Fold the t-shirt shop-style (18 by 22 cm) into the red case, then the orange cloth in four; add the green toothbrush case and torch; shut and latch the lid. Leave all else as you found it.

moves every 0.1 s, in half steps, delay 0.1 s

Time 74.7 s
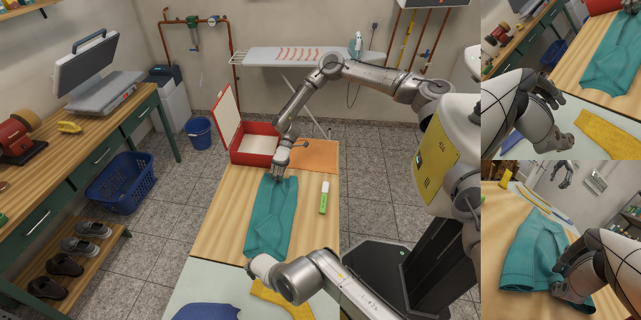C542 R527730461482593468455463419012t516535634i525564636m506564635r489564632e590623518 L504695329500600500567500426050t513482634i525416635m507416635r489416631e586633251

Rt501505500i500494500m500495500r500494500
Rt501505500i500494500m500494500r500494500
Rt501505500i500494500m500494500r500494500
Rt501505500i500493499m500494500r500495500
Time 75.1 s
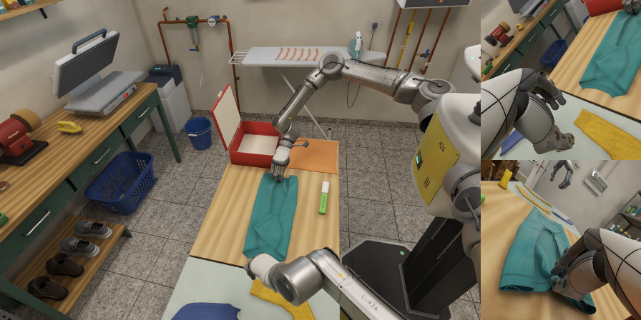C542 R527730461482593468455463419002t517540635i525558636m506558636r489556632e590623518 L504695329500600500567500426050t513482634i525416635m507416635r489416631e586633251

Rt501507499m500494499
Rt501507498m500496498
Rt502515496i498493498m499494497
Rt503520493i497490496m499492496
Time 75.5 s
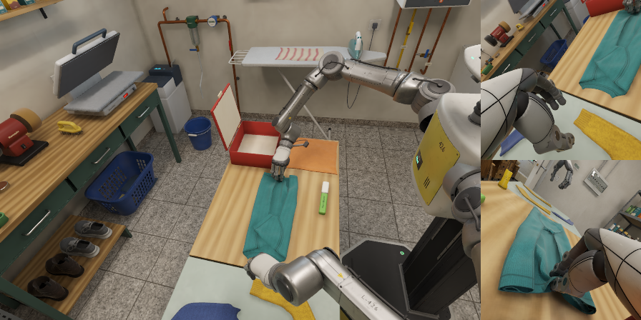C542 R527730461482593468455463419000t516539636i526554636m507555637r489551632e591623518 L504695329500600500567500426050t513482634i525416635m507416635r489416631e586633251

Rt503521493
Rt502520493
R503500501t502520493
R504500502t502520493
Rt502520494
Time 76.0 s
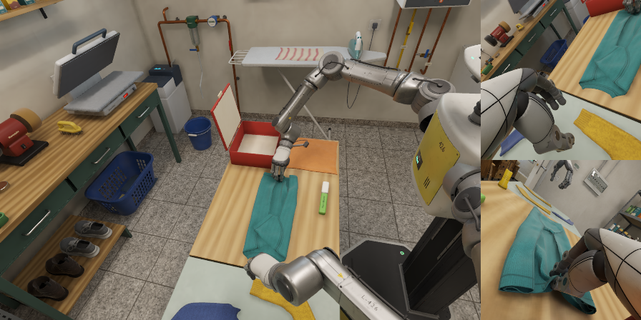C542 R527730461482593468455463419000t517540635i526555636m506555637r489551632e590623518 L504695329500600500567500426050t513482634i525416635m507416635r489416631e586633251

R504500502t502520494
Rt502520493
R502500503t502519493
R502500503t502519493
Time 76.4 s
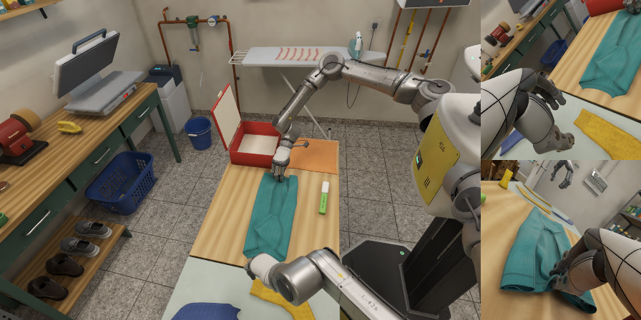C542 R527730461482593468455463419000t517541636i526555636m506556637r489551632e591624518 L504695329500600500567500426050t513482634i525416635m507416635r489416631e586633251

R504502502t502519494
Rt502519494
R504502502t502519494
Rt502519493
R504502502t502518493
Rt502518493
Rt502518494
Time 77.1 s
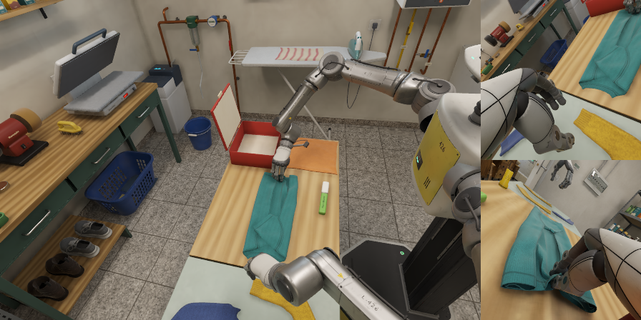C542 R527730462481593468455463419000t517542635i526555636m506555637r489551632e591624519 L504695329500600500567500426050t513482634i525416635m507416635r489416631e586633251

Rt502518494
Rt502518494
Rt502518493
Rt502518493
Rt502518493
Rt502518494
Rt502518494
R503498501t502518494
R503490501t502518493
R502476499502498499500t502519493
R500460493503496498500t502519493
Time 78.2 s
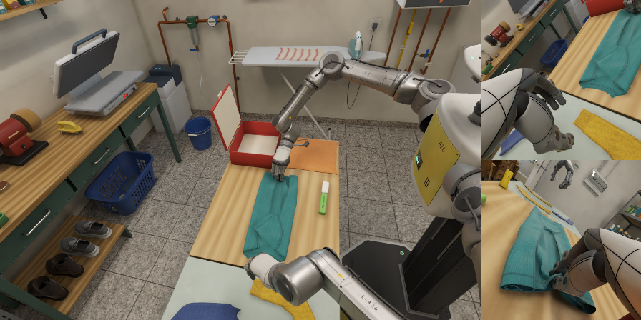C542 R527729462482593468455463419000t517542635i526555636m506555637r489551632e591623519 L504695329500600500567500426050t513482634i525416635m507416635r489416631e586633251

R500448488503494498500t502519493
R498444485505494497500t502519493
R497446483507494496500t502519493
R494446480507494496500t502519493
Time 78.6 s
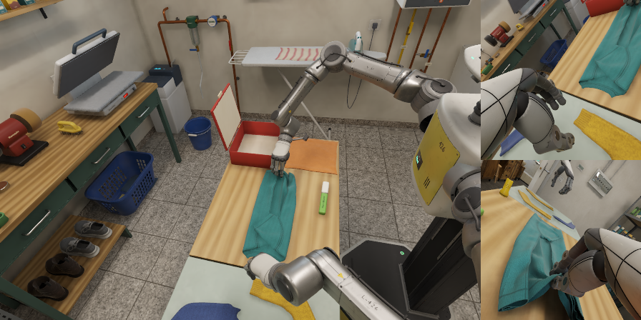C542 R527719459485594470458466416000t517542635i526555636m506555637r489551632e590613516 L504695329500600500567500426050t513482634i525416635m507416635r489416631e586633251

R495448477508494497500t502519493
R494450471510494496500t502519493
R492452469508494495500t502519493
R494460475507496496500t502519493
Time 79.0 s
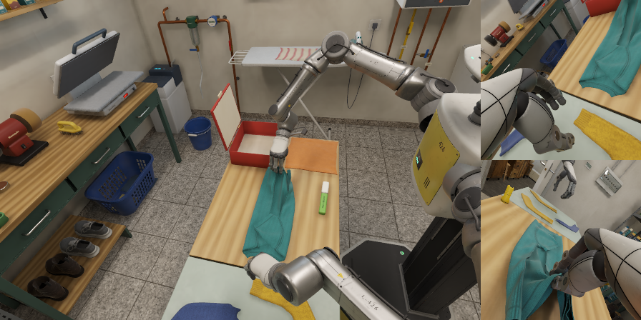C542 R525708454488596475461473412000t517542635i526555636m506555637r489551632e588601509 L504695329500600500567500426050t513482634i525416635m507416635r489416631e586633251

R495472482505496497500t502519493
R499486491t502519493
Rt502519493
Rt502519493
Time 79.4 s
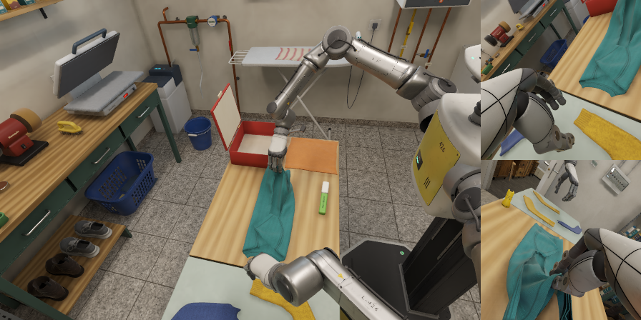C542 R524704450491597478462476411000t517542635i526555636m506555637r489551632e586594502 L504695329500600500567500426050t513482634i525416635m507416635r489416631e585633251

Rt502519493
Rt502519493
Rt502519493
Rt502519493
Rt502519493e504508510
Rt502519493e508516521
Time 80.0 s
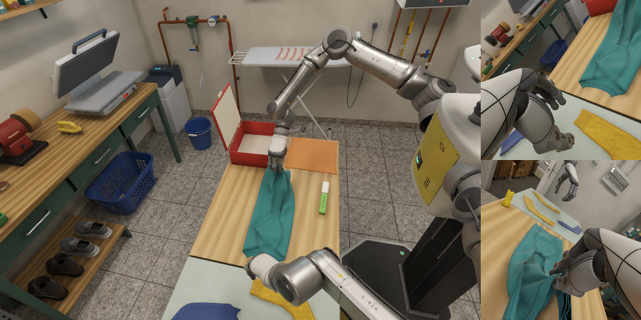C542 R524704450491597478462476411000t517542635i526555636m506555637r489551632e586594502 L504695329500600500567500426050t513482634i525416635m507416635r489416631e586633251

Rt502519493e509522525
R502496499t502519493e508516521
R500486488501500502500t502519493e498498497
R497478476504498500500t502519493e487480472
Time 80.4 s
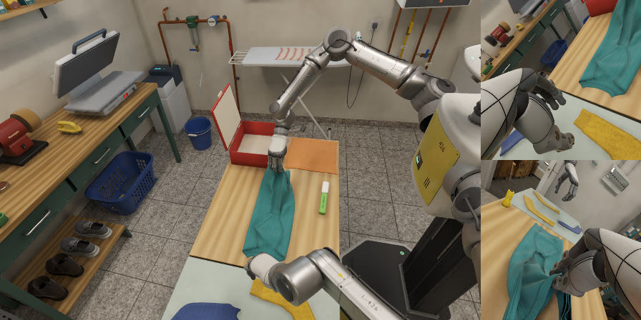C542 R524704450491597478462476411000t517542635i526555636m506555637r489551632e588597507 L504695329500600500567500426050t513482634i525416635m507416635r489416631e586633251

R493466462506496498500t502519493e483466454
R489460453508494497500t502519493e477462441
R487462446510494496500t502519493
R487468446510496496500t502519493
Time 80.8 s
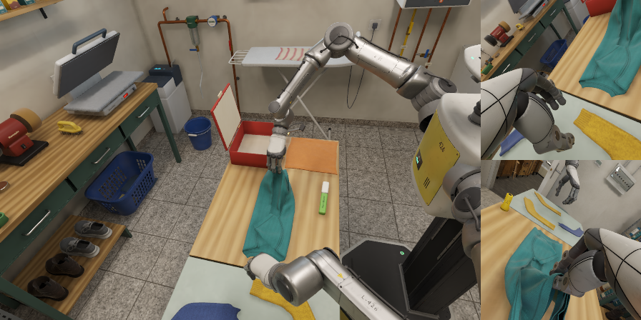C542 R522698443492598481464480409000t517542635i526555636m506555637r489551632e585590499 L504695329500600500567500426050t513482634i525416635m507416635r489416631e586633251

R486476445508496497500t502519493
R484478441508496497500t502519493
R485482439508498497500t502519493
R487484438509500499500t502519493
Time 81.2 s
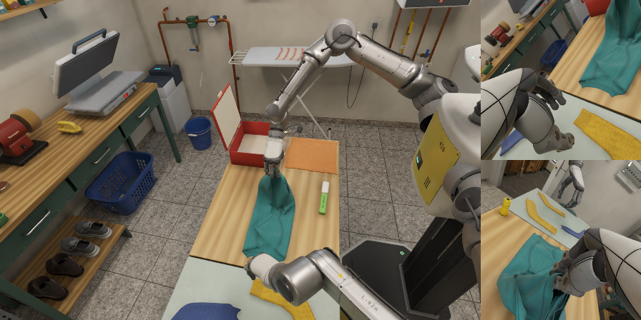C542 R519692431496599488467487407000t517542635i526555636m506554637r489551632e581584484 L504695329500600500567500426050t513482634i525416635m507416635r489416631e585633251

R487488438511498498500t502519493
R487492438511498498500t502519493
R486498436510500496500t502519493
R484502437508500497500t502519493
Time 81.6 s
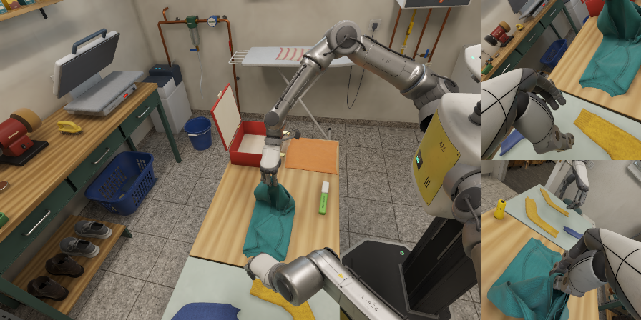C542 R515690418498600495468495406000t517542635i526555636m506554637r489551632e577580467 L504695329500600500567500426050t513482634i525416635m507416635r489416631e585633251

R487508438509500499500t502519493
R487512438511500498500t502519493
R488516439511500498500t502519493
R486520440511500498500t502519493
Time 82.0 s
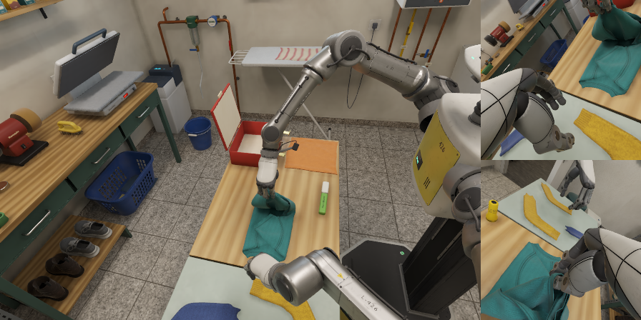C542 R511692404501600502467502406000t517542635i526555636m506554637r489551632e575581450 L504695329500600500567500426050t513482634i525416635m507416635r489416631e585633251

R487524446509500499500t502519493
R494518464504500500500t502519493
R499508487t502519493
Rt502519494
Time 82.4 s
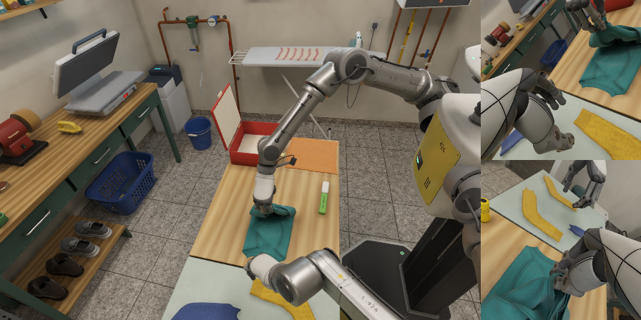C542 R509697393503600509468509406000t517542635i526555636m506554637r489551632e573587435 L504695329500600500567500426050t513482634i525416635m507416635r489416631e585633252

Rt502519494
Rt502519493
Rt502519493
Rt502518493
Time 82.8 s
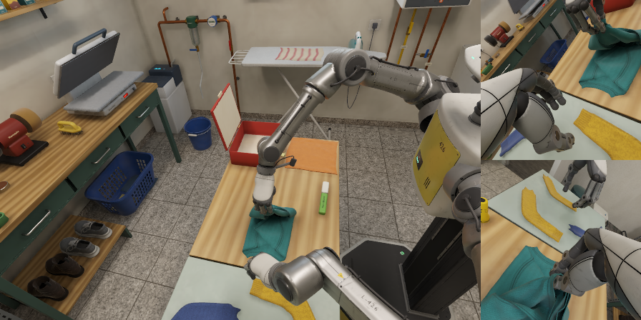C542 R508697393502600508468509406000t517542635i526555636m506555637r489551632e573587435 L504695329500600500567500426050t513482634i525416635m507416635r489416631e585633251

Rt502518493
Rt502519493
Rt502519494
Rt502519494
Rt502519493
R504498502t502519493 L502498503
R505498508t502519493 L504498510 B500501502
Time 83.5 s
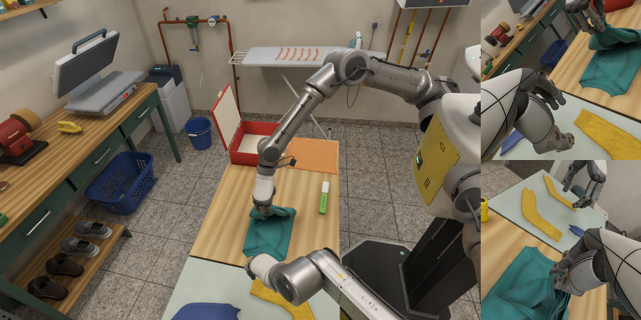C542 R508697393502600508468509406000t517542635i526555636m506555637r489551632e573587435 L504695329500600500567500426050t513482634i525416635m507416635r489416631e585633251

R507496519500502500500t502519493 L503498519500502500500 B501503505
R510498527502504499500t502519493 L504498528500504500500 B502506507
R511498536502504499500t502519493 L502500534500504500500 B502508509
R513498544500506500500t502519493 L502500544500504500500 B502509512
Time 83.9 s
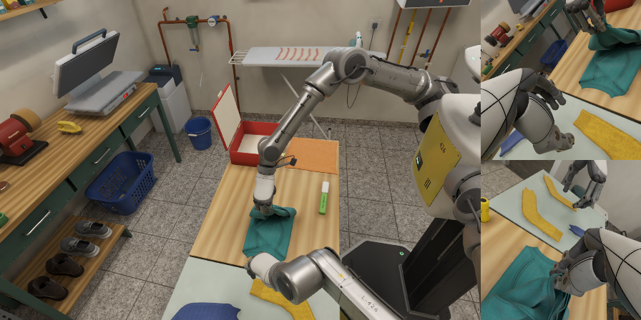C542 R509697394503600509468509406000t517542635i526555636m506554637r489551632e572586435 L504695330500600500567500426050t513482634i525416635m507416635r489416631e584635250

R516498551500506500500t502519493 L504496552500506500500 B503511514
R519496559500506500500t502519493 L505496561498508501500 B504512516
R519498564500506500500t502519493 L503498564500508500500 B504514517
R521498567500508500500t502519493 L503498569500506500500 B504515519
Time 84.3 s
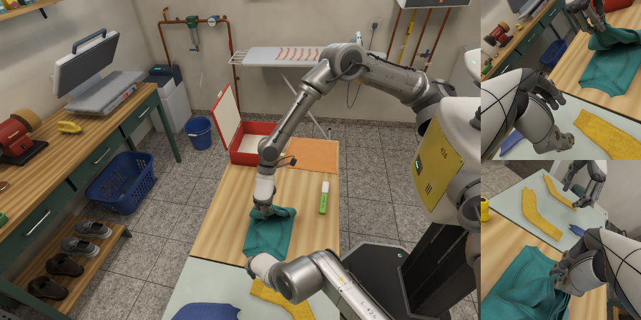C542 R509697394502600509467509406000t517542635i526555636m506554637r489551632e569582435 L504695330500600500567500425050t513482634i525416635m507416635r489416631e581641247

R522498569500508500500t502519493 L504498571500508500500 B504515519
R523496570502508499500t502519493 L506498574501508502500 B504515520
R523498573502508499500t502519493 L506496577501508502500 B504516520
R523498573500508500500t502519493 L505498575500508500500 B504516520
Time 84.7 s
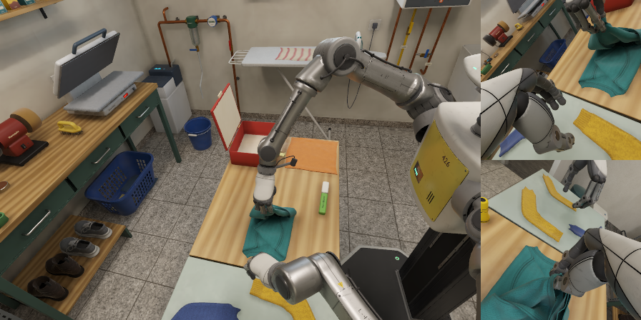C542 R509697394502600509467509406000t517542635i526555636m506554637r489551632e564578435 L504695330500600500567500426050t513482634i525416635m507416635r489416631e577648243

R520500570499508498500t502519493 L503498572500508500500 B504515520
R519498568501506497500t502519493 L503498569500508500500 B504515519
R519498564502506499500t502519493 L506496565500508500500 B504514518
R519498557500506500500t502519493 L504496559501506502500 B504512516
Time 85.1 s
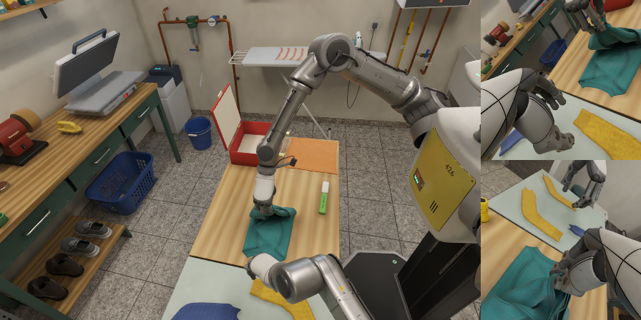C542 R509697394503600508467509406000t517542635i526555636m506554637r489551632e560575434 L504695329500600500567500426050t513482634i525416635m507416635r489416631e573654240

R518498550500506500500t502519493 L504498552501504502500 B503511514
R514498545500504500500t502519493 L504498547500504500500 B503510512
R511498536500504500500t502519493 L505498537500504500500 B502508510
R510498527t502519493 L503498527500504500500 B502505508
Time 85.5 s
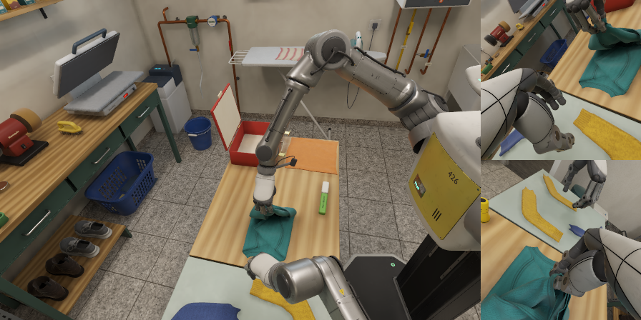C542 R509697393502600508467509406000t517542635i526555636m506554637r489551632e557573434 L504695329500600500567500426050t513482634i525416635m507416635r489416631e570657238

R506498520502502499500t502519493 L503498519 B501504505
Rt502519493
Rt502519493
Rt502519493
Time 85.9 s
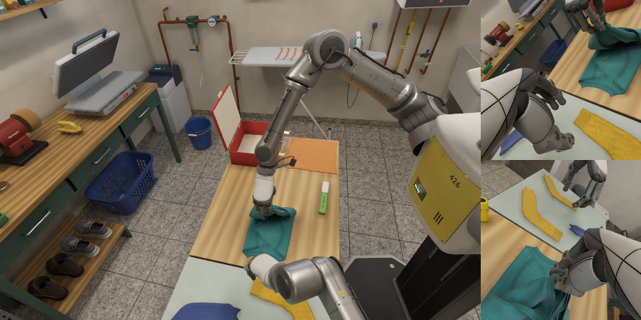C542 R509697393503600509468510406000t517542635i526555636m506554637r489551632e556573433 L504695329500600500567500426050t513482634i525416635m507416635r489416631e569658237

R504498502t502519493
Rt502519493
R503498501498500501500t502519493
Rt502519493
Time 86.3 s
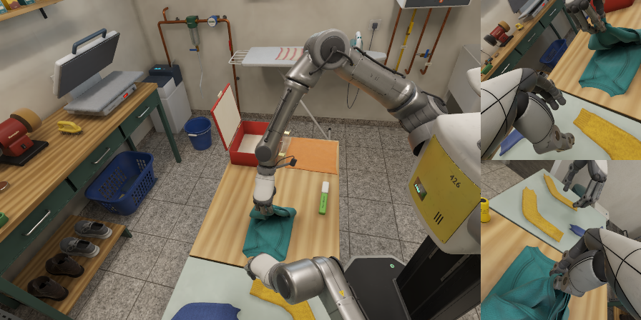C542 R509697393503600509468510406000t517542635i526555636m506554637r489551632e556573433 L504695329500600500567500426050t513482634i525416635m507416635r489416631e569658237

Rt502519493
Rt502519493
Rt502519493
Rt502519493
R502500499t502519493
R499506491t502519493
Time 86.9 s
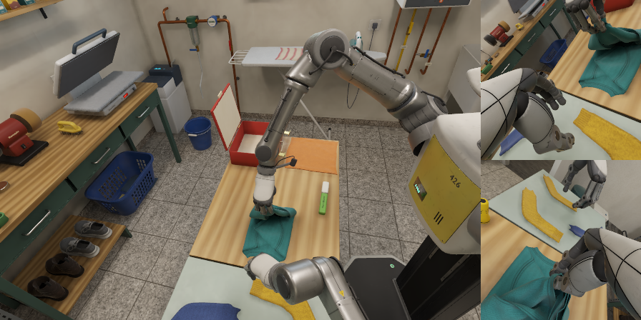C542 R509697393503600509468509406000t517542635i526555636m506554637r489551632e556573433 L504695329500600500567500426050t513482634i525416635m507416635r489416631e569658237

R497514481t502519493e485516469
R495522473502500499500t502519493
R491528468t502519493
R492530465502500499500t502519493
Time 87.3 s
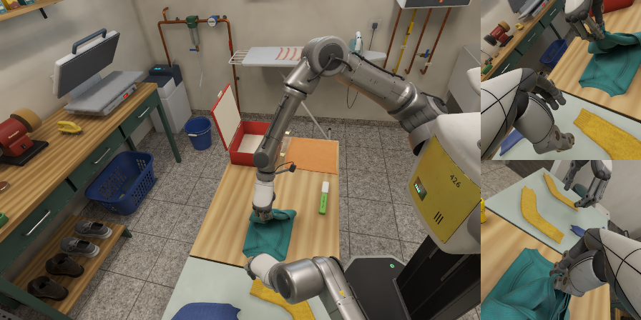C542 R508701388503599510468510406000t517542635i526555636m506554637r489551632e554575428 L504695329500600500567500426050t513482634i525416635m507416635r489416631e569658237

R493532467t502519493
R493532467503500501500t502519493
R492532469t502519493
R494534471t502519493
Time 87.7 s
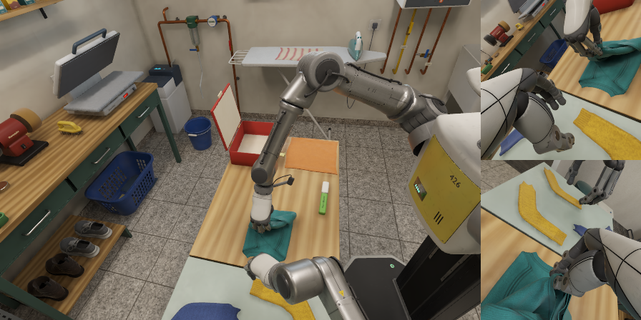C542 R505708381504599511468512406000t517542635i526555636m506554637r489551632e550581420 L504695329500600500567500426050t513482634i525416635m507416635r489416631e569658237

R494534471500500500500t502519493
R495536473t502519493
R495536473501500502500t502519493
R496538474501500502500t502519493
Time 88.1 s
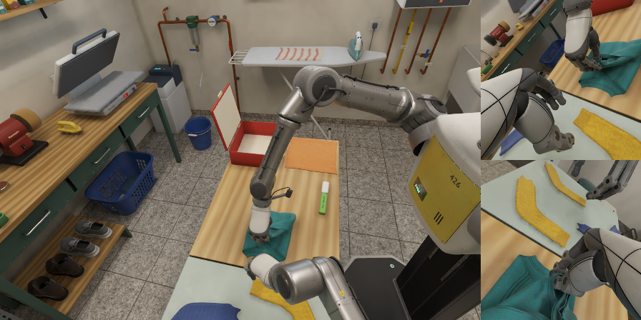C542 R503716374505599512468513406000t517542635i526555636m506554637r489551632e547588414 L504695329500600500567500426050t513482634i525416635m507416635r489416631e569658237

R497536476t502519493
R498528482500500500500t502519493
R498518489t502519493
R501508497t502519493
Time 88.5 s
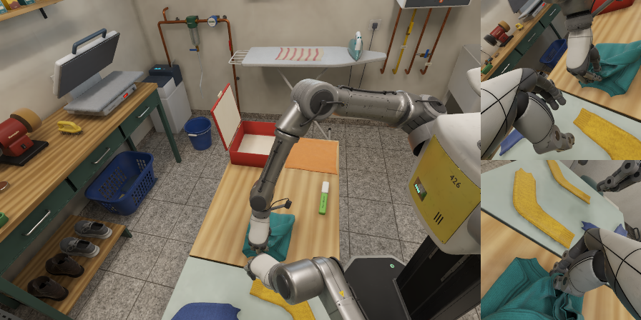C542 R502723370505599513468514406000t517542635i526555636m506554637r489551632e545596408 L504695329500600500567500426050t513482634i525416635m507416635r489416631e569658237

Rt502519493
Rt502519493
Rt502519493
R503498501t502519493
Rt502519493
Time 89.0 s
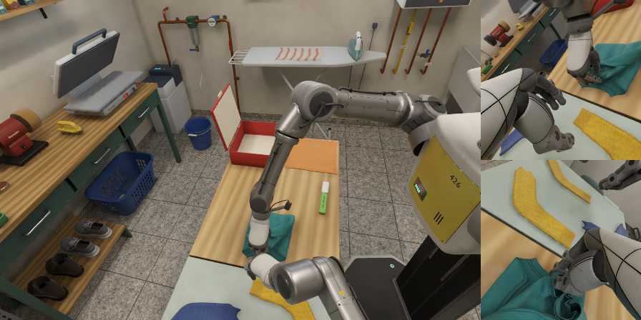C542 R502724369505599513468514406000t517542635i526555636m506554637r489551632e545597408 L504695329500600500567500426050t513482634i525416635m507416635r489416631e569658237

Rt502519493
Rt502519493
Rt502519493
R502502499t502519493
R501506497t502519493
R500508496t502519493
R500508496t502519493
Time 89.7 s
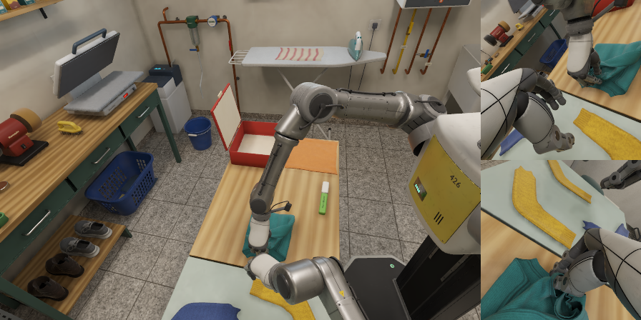C542 R502725369505599513468514406000t517542635i526555636m506554637r489551632e544598407 L504695329500600500567500426050t513482634i525416635m507416635r489416631e569658237

R502506496t502519493
Rt502519493
Rt502519493
Rt502519493
Rt502519493
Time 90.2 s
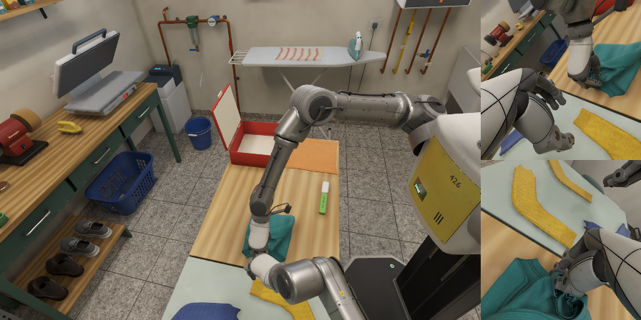C542 R502726368505599513468514406000t517542635i526555636m506554637r489551632e544599407 L504695329500600500567500426050t513482634i525416635m507416635r489416631e569658237

Rt502519493
R502498503t502519493
Rt502519493
R502498503t502519493
Rt502519493
Rt502519493
Rt502519493
Rt502519493
Rt502518493
Rt501513495i497494497m500498497r500504500
R501496497498500501500t499499498i499507500m500510499r500516501
R500496496497500502500t498487499i501518500m500518499r500520501
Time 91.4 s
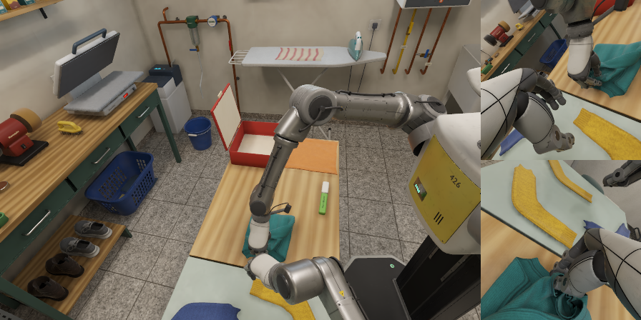C542 R502726368505599513468514406000t517541635i526555636m506555636r489552632e544599407 L504695329500600500567500426050t513482634i525416635m507416635r489416631e569658237

R500496496495500503500t497483500i499515499r500520500
R501496497494500502500t498485500i499514499m500512499r500511499
R501496497494500502500t499494500m500506500
R500496496i500503500
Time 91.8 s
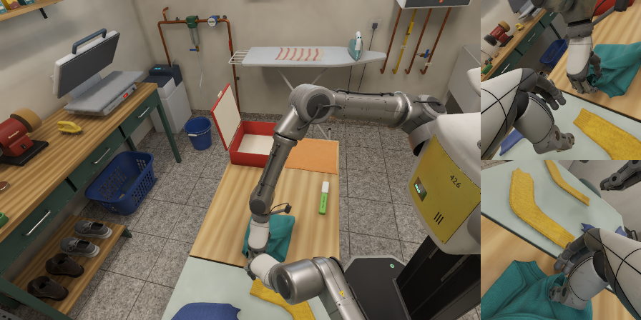C542 R501725366503600509468510406032t515526634i525574635m507574635r489576632e544599409 L504695329500600500567500426050t513482634i525416635m507416635r489416631e569658237

R500496496497500502500e497508499
R500494496495500503500e498508504
R501496497494500502500
R501496497494500502500
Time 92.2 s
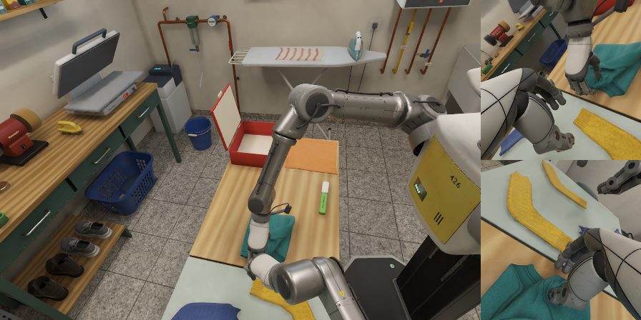C542 R501725365502600506468506406034t514525634i525575635m507576635r489576632e543600411 L504695329500600500567500426050t513482634i525416635m507416635r489416631e569658237

R501494497
R501496497
R502498499498500501500
hold
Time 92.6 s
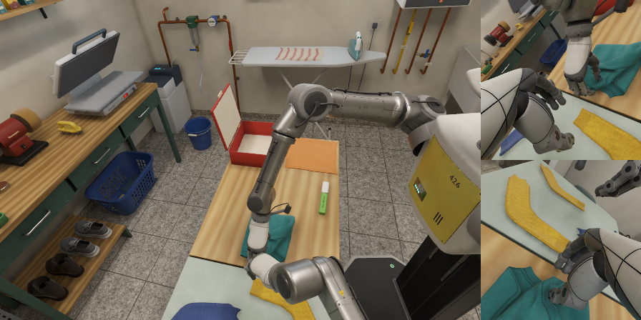C542 R501724364501600504468504405034t514525634i525575635m507576635r489576632e543600413 L504695329500600500567500426050t513482634i525416635m507416635r489416631e569658237

hold
R504480502497500499500t500499500i500501500m500501500r500501500
R504458502t499496500i500505500m500505500r500505500
R503438505497500502500t499492500i500508500m500508500r500508500
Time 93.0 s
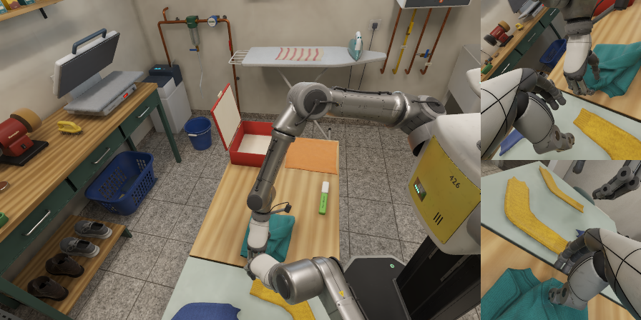C542 R501722364501600503468503405035t514525634i525576635m507577635r489577632e543600414 L504695329500600500567500426050t513482634i525416635m507416635r489416631e569658237

R505428511495500503500t498490500i500510500m500510500r500510500
R511428529492502503500t499491500i500509500m500508500r500508500
R517434546493504500500i500505500
R524446565493504500500
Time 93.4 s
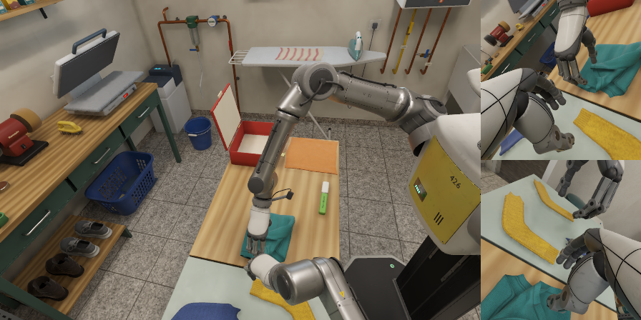C542 R502708368499600499467498406057t513514634i525588635m507588635r489588632e547589420 L504695329500600500567500426050t513482634i525416635m507416635r489416631e569658237

R526456576494504502500
R529470579496504500500
R528482574497502499500
R527490573497502499500
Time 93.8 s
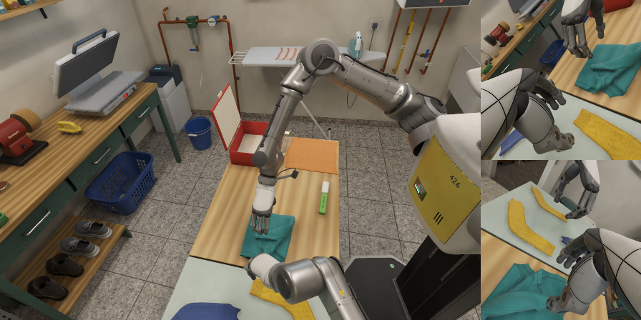C542 R507700383498600495464494407059t512513634i525588635m507588635r489589632e552580438 L504695329500600500567500426050t513482634i525416635m507416635r489416631e569658237

R526494576496502500500
R527494577497504502500
R529494579498504501500
R529494579497502499500
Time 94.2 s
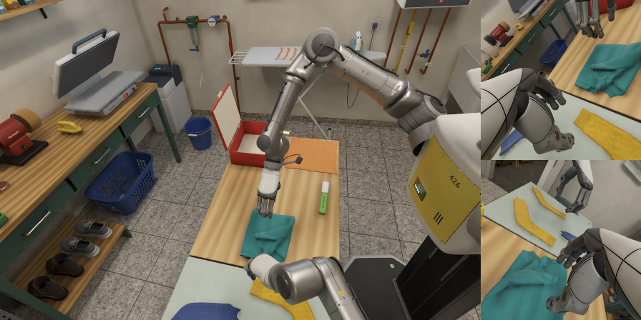C542 R512698398496600492462491408059t512513634i525588635m507588635r489589632e558579455 L504695329500600500567500426050t513482634i525416635m507416635r489416631e569658237

R529496579496502500500
R528498582
R529496583497504499500
R529496583497504499500
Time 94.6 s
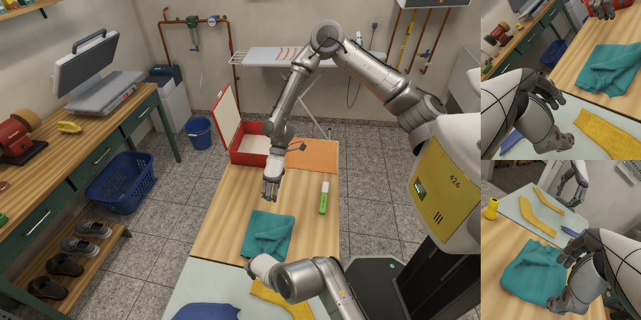C542 R518698415495599489461488409059t512513634i525588635m507588635r489589632e566580470 L504695329500600500567500426050t513482634i525416635m507416635r489416631e569658237

R528498582498502501500
R525498569498502501500
R518498550
R510500527
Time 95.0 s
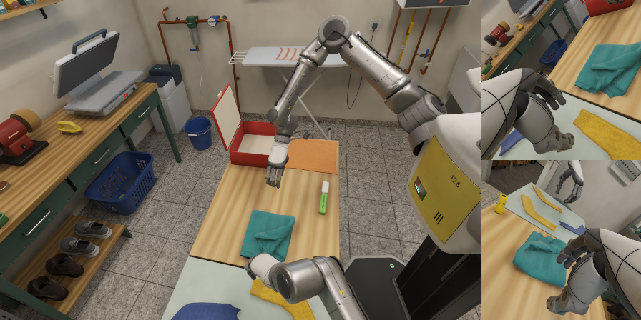C542 R523697431494599487458486410059t512513634i525588635m507588635r489589632e576580482 L504695329500600500567500426050t513482634i525416635m507416635r489416631e569658237

hold
hold
hold
hold
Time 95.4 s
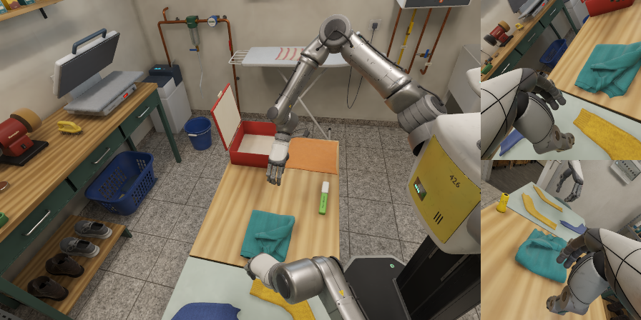C542 R524698433494599488459486410059t512513634i525588635m507588635r489589632e578580484 L504695329500600500567500426050t513482634i525416635m507416635r489416631e569658237

hold
hold
R502498499
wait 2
L505498516497504499500t499504500i500496500m500496500r500496500
L507500533496506498500t499507500i500493500m500493500r500493500
L508502554495510496500t499509500i500491500m500491500r500491500
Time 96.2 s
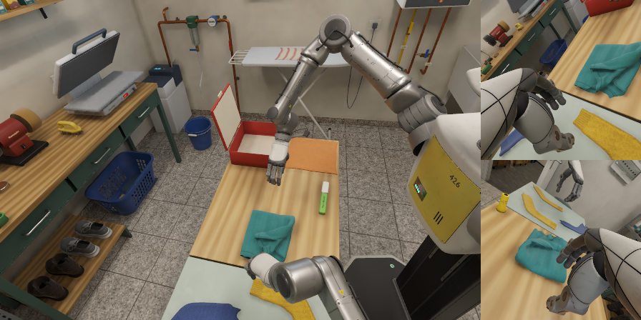C542 R524697433494599488458486410059t512513634i525588635m507588635r489589632e578580484 L504695330500600500566499425051t513483634i525415635m507415635r489415631e568658238

L509504567492514495500
L509504575491516496500
L509508575492516495500
L510510572492516495500
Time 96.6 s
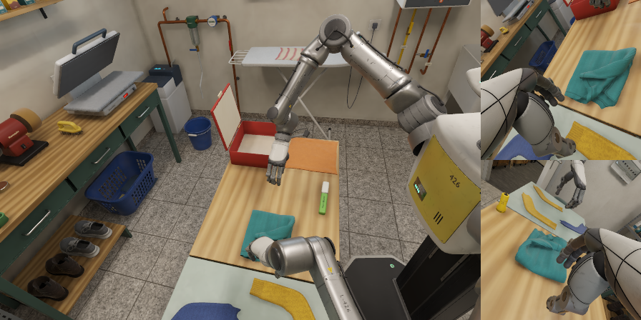C542 R524698433494599488458486410059t512513634i525588635m507588635r489589632e578580484 L506696343503600494559493419068t512491634i525407635m507406635r489406631e559659249

L512512571492516495500
L510514569492514495500
L509514567492514495500
L509516567492516495500
